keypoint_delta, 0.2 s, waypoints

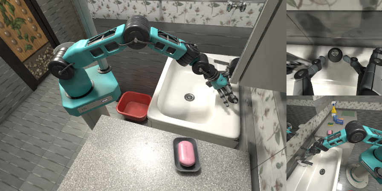R 367 618 517, 72 68 -17, -22 -1 -97, 36, tips 0 -26 122, 19 82 112, 0 25 123, -19 85 110. Camera 1518, -8 76 64, 100 10 0

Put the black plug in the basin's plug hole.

R516523496500500496502500504t500501500i500504496m500499500r500501499
